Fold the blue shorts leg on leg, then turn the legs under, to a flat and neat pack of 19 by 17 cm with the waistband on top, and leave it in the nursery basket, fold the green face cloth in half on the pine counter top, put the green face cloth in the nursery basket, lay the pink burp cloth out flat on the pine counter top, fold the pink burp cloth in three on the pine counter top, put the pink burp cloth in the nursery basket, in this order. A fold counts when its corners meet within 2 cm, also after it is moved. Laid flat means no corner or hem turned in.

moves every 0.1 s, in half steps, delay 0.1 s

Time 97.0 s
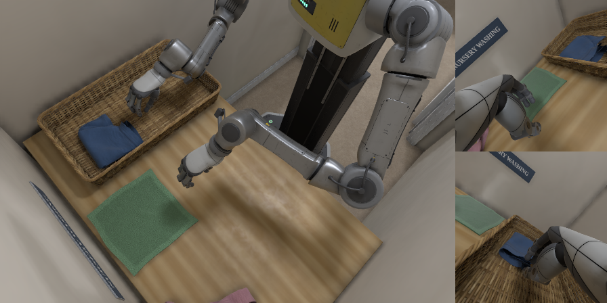C562 R441755419475594477426466442013t516535634i525564636m507565636r489566632e518725520 L491741356500600500590500544042t514478634i524420635m507420635r489419631e595699331

R483496492507500494500t500500501i500501500
R483498492505500495500
R483496492505498495500t500501500
R481496493507498494500
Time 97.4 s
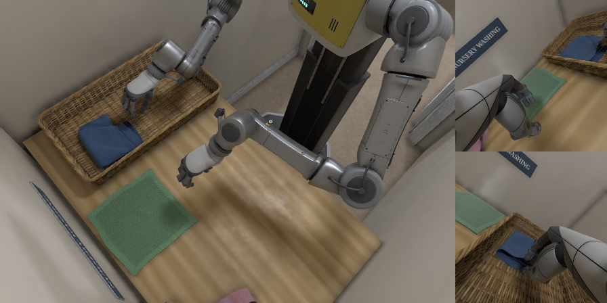C562 R437755418479596481424472441012t516536635i525564636m507564636r489565632e512723518 L491741356500600500590500544042t514478634i524420635m507420635r489419631e595699331

R481496491507500494500
R482498488507500494500
R483498490507500494500
R480496489507500494500e464484481
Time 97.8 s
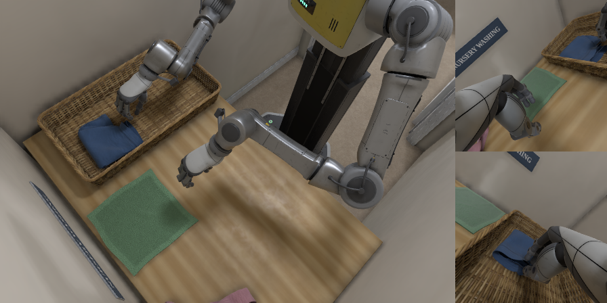C562 R433755416484598485424478439011t516537634i525564636m507564636r489565632e505720515 L491741356500600500590500544042t514478634i524420635m507420635r489419631e595699331

R482496488507500494500e466484480
R482496488505500495500e469486478
R482498488505500495500
R482500488505500495500
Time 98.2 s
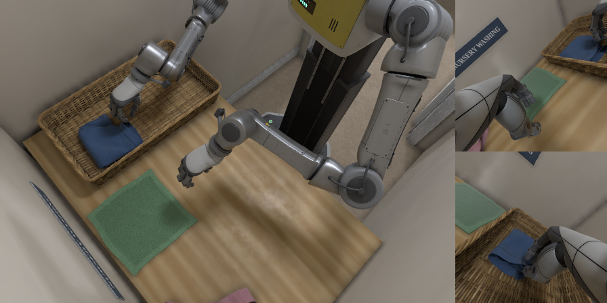C562 R429754413488599490423484438011t516537634i525564636m507564636r489565632e498718511 L491741356500600500590500544042t514478634i524420635m507420635r489419631e595699331

R481504484507500494500
R481512484507500494500
R481516484505500495500
R484518486503500495500
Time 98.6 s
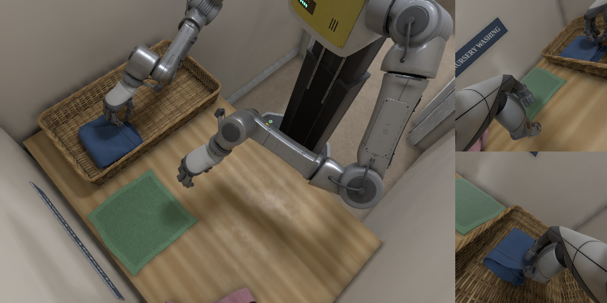C562 R425756410493600494422491438011t516537634i525564636m507564636r489565632e493715505 L491741356500600500590500544042t514478634i524420635m507420635r489419631e595699331

R487520489503500497500
R492520492501500498500
R499520498
R502520501500500500500
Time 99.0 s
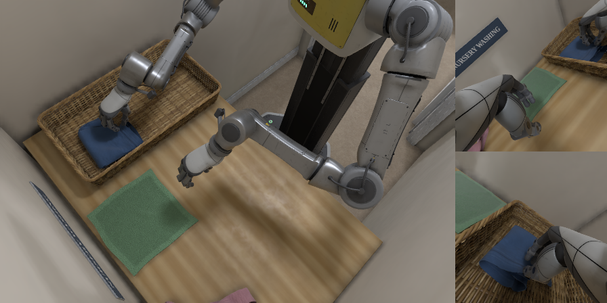C562 R422761408496600496422495437011t516537634i525564636m507564636r489565632e491714500 L491741356500600500590500544042t514478634i524420635m507420635r489419631e595699331

R505520505
R508516506
R511514509
R511512511
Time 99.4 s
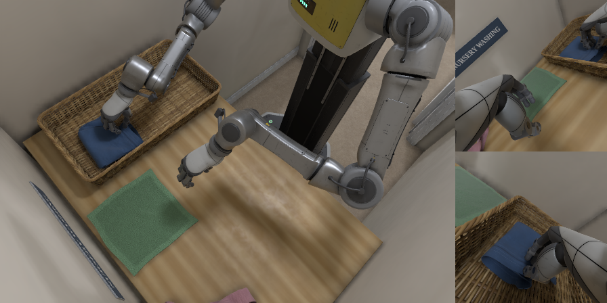C562 R423765408496600497422495437011t516537634i525564636m507564636r489565632e492715500 L491741356500600500590500544042t514478634i524420635m507420635r489419631e595699331

R511510509
R508508506
R505506503
hold
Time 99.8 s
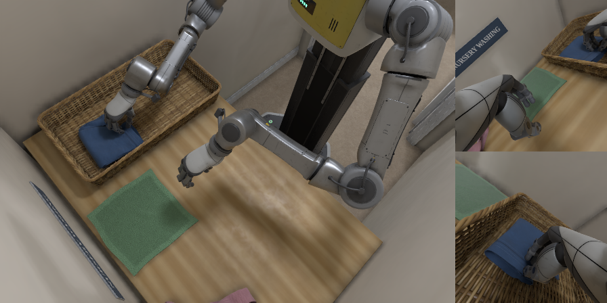C562 R424768410496600496422495437011t516537634i525564636m507564636r489565632e494716502 L491741356500600500590500544042t514478634i524420635m507420635r489419631e595699331

hold
R502500501
R503502503
R503504503m500500499
R503504503
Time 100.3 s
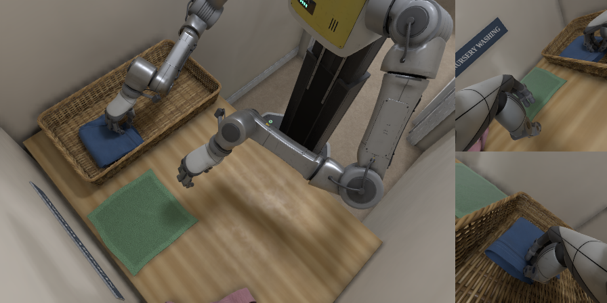C562 R425769410496600497422495437011t516537634i525565636m507564636r489565632e495716502 L491741356500600500590500544042t514478634i524420635m507420635r489419631e595699331

R504504501
R503504503
R503504503i500499499
hold
R502504501m500500501
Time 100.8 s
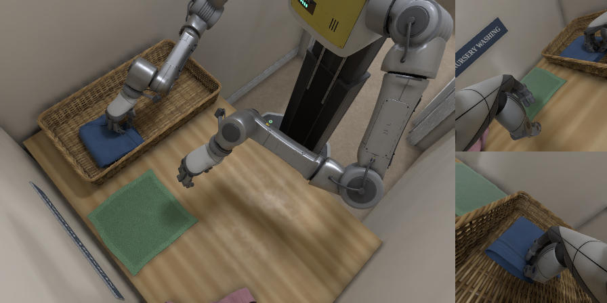C562 R425769410496600496422494437010t517538634i525564635m507564635r489565632e495717502 L491741356500600500590500544042t514478634i524420635m507420635r489419631e595699331

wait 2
R502494501t499495501i501502501m500503500r500502500 L501498496500498500500t500499500i500502500m500501500r500501500
R502482501t498491501i501506501m500507500r500506500 L501500489500496500500t501496500i500505500m500504500r500505500
R502474501t498486500i501511500m500512500r500509500 L500500485500494500500m500504500
R502468501t498489500i500509500m500509500r500508500 L502500483499494502500t500501500i501500500m500499500r500504500
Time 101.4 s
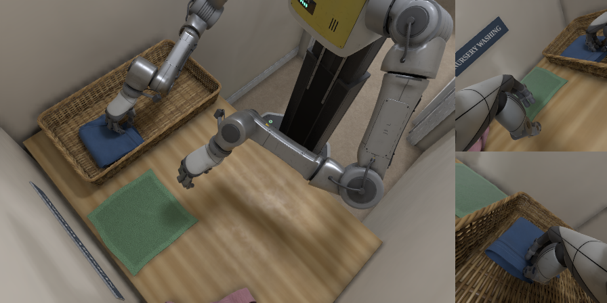C562 R425768410496600497422495437017t516534635i525567636m507567635r489567632e495716502 L491741355500600500589500546039t514477634i524422635m507421635r489421631e595699331

R501464502t499496500i499505500m500504500 L501500481499494502500t500491499i500505499m500502500
R500462500t500501500i499501500 L501502481500492500500t500500501i500501500m500501500
R503458497 L500502479500492500500t500497500i500502500
R507456494500498500500 L499504480499492502500t501485496i499509498m500505499
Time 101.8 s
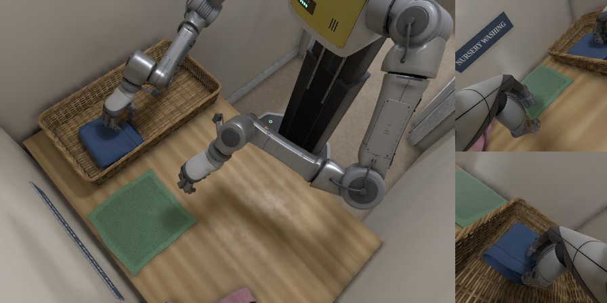C562 R425761410496600496422494437034t514525635i525575636m507575635r489575632e493715503 L491741351500600500587500550030t515471634i525426635m507424635r489425631e596699331

R511454487500496500500e479486498 L500504479499492502500t500501500i500499500m500501500
R512452482500494500500 L500506479498492501500i500497501
R513456480500494500500 L500506477500492500500
R516464477500494500500 L498506478501494502500
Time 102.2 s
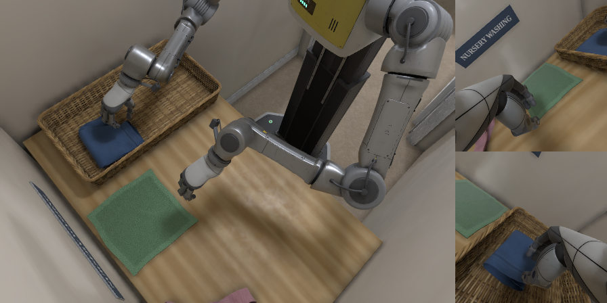C562 R426752408496600496424494435033t515526634i525575635m507575635r489575632e490713504 L490743346499600499584501555028t515470634i525427635m507425635r489425631e596699331

R519474472 L499508480499494502500
R521484469502496499500 L500510479498492501500
R523490464502496499500 L499510480500492500500
R525492462500496500500 L499510480500494500500
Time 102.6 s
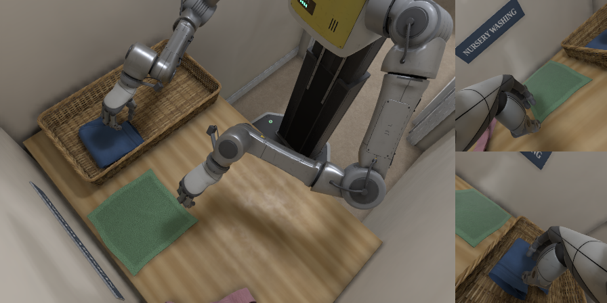C562 R430746402496600497426495433033t515526634i525575635m507575635r489575632e488712500 L489745341499600499581502559032t515473634i525425636m507425635r489425631e596700332

R528492457499496498500 L497510482499496502500
R528492453499496498500 L497510482499496502500
R530492450500496500500 L498512484500496500500
R530494450502496499500 L496512485500496500500
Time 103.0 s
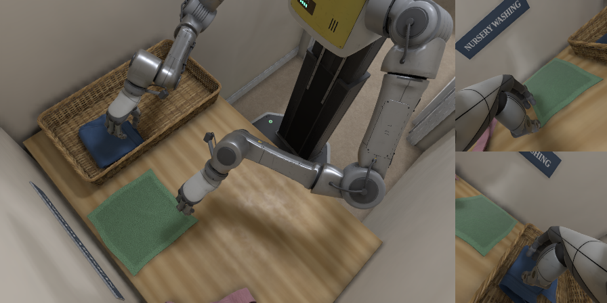C562 R435745393497600497428496431033t515526634i525575635m507575635r489575632e489712492 L488747337498600498578503562032t515473634i525425636m507425635r489425631e596700332

R528496453502496499500 L494512485
R525498454500496500500 L494512485
R525502454499496498500 L496512487e493496498
R525504454499496498500 L495512489e491496498
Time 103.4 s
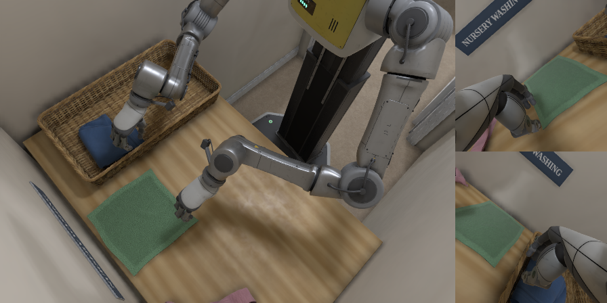C562 R441745382497600498430496429033t515526634i525575635m507575635r489575632e490712484 L487750333498600499577502563032t515473634i525425636m507425635r489425631e596701333

R524510452500496500500 L495514491e492498502
R522516452 L495514491
R517518458500498500500 L495514491
R516522467500498500500 L496516493
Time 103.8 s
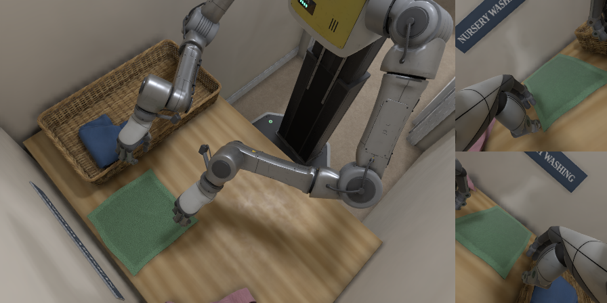C562 R446747372498600498432497427033t515526634i525575635m507575635r489575632e491711475 L486754331498600499577502563032t515473634i525425636m507425635r489425631e595700333

R510522476 L496516495
R506522486 L496516495
R504524491 L496516495
R501528496 L496516495
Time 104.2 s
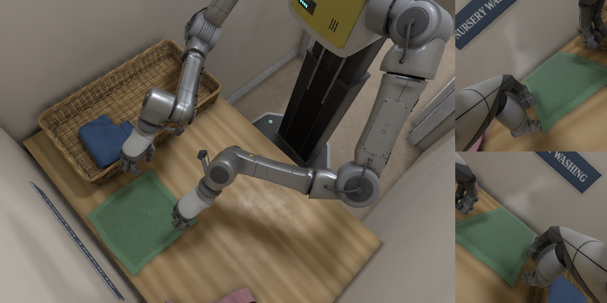C562 R448752366498600499432498426033t515526634i525575635m507575635r489575632e493711470 L485757329498600499577502563032t515473634i525425636m507425635r489425631e594701334

R499530498e498498494 L497514497
R502532499e489494499 L498512499
R500528500e487492499 L498510499
R501526502e489492499 L498510499
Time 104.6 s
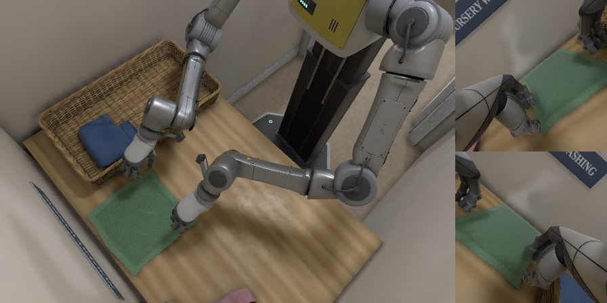C562 R448759365498600498432498426033t515526634i525575635m507575635r489575632e494711469 L484761327498600499577502563032t515473634i525425636m507425635r489425631e593702335

R501514502
L501500502
hold
hold
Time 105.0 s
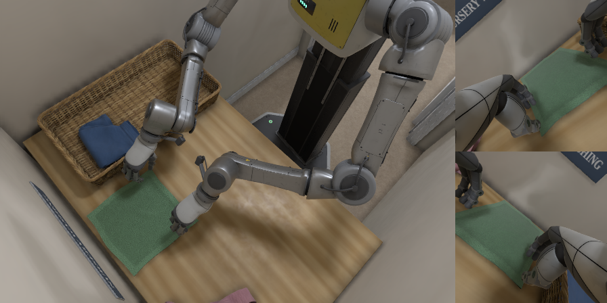C562 R448763365498600498432497426033t515526634i525575635m507575635r489575632e492710469 L483763327498600499577502563032t515473634i525425636m507425635r489425631e593702335

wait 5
R501504502 L500504500
R499510502 L500510500
R499514502 L502514501
R499518502 L501518502
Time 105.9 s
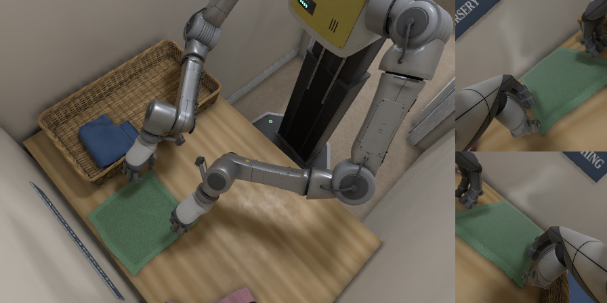C562 R448764365498600498432497426033t515526634i525575635m507575635r489575632e493711469 L483764327498600499577502564032t515473634i525425636m507425635r489425631e592703336

R501520502 L501520502
R501520504 L502520501
R501520504 L502520499
R499520502 L500518500
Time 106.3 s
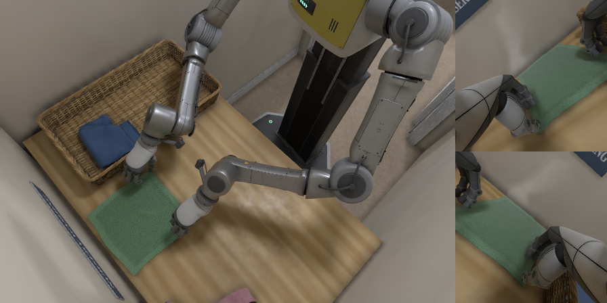C562 R447768365498600498433497426033t515526634i525575635m507575635r489575632e494711468 L483768327498600499577502563032t515473634i525425636m507425635r489425631e592704338

R499516502 L501516502
R501512502 L501512502e491500505
L501506502e492498500
R501504502 Le494498502
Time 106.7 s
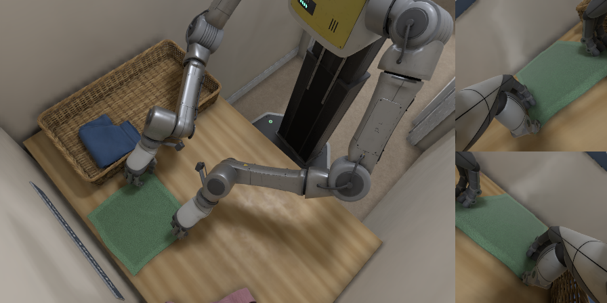C562 R447772365498600498432497426033t515526634i525575635m507575635r489575632e495711467 L483772326498600498577503564032t515474634i525425636m507425635r489425631e591705339

hold
R501504502
Rt500503500i500498500m500498500r500498500 Lt500498500i500502500m500501501r500501500
Rt501506500i500495500m500495500r500494500 Lt501495500i500506500m500504500r500504500
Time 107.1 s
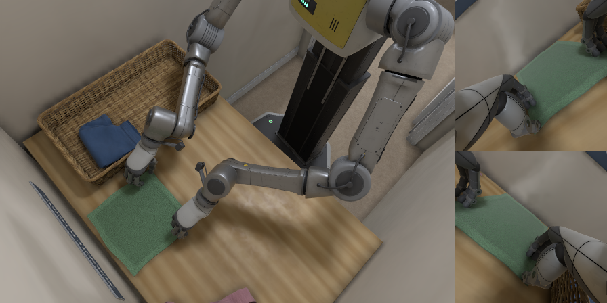C562 R447772365498600498433497426032t515526634i525575635m507575635r489575632e495711467 L483772326498600499577503563032t515474634i524425636m507425635r489425631e591704339

Lm500505500r500504500
Rt501506500i500495500m500495500r500494500 Lt501495500i500506500m500505500r500504500
Rt501505500i500495500m500495500r500494500 Lt501495500i500506500m500505500r500504500
Rt501506500i500495500m500495500r500494500 Li500506500m500505500r500504500
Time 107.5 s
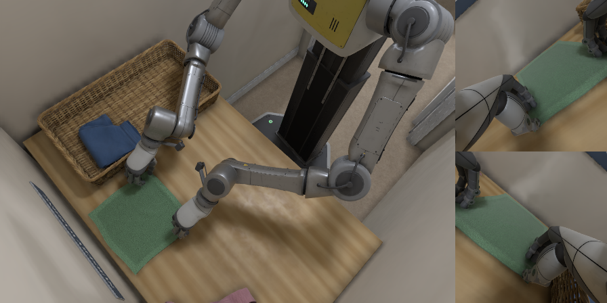C562 R447772365498600498433497426022t515531635i525569636m507569635r489568632e495711467 L483772327498600499577503563023t515470634i525431636m507430635r489429631e591704339

Rt501506500i500495500m500495500r500494500 Lt501495500i500507499m500505500r500504500
Rt501506500i500494500m500495500r500494500 Lt501495500i500507499m500505500r500504500
Rt501506500i500494500m500494500r500494500 Lt501494500i500507500m500505500r500504500
Rt501506500i500494500m500494500r500494500 Lt501494500m500505500r500504500
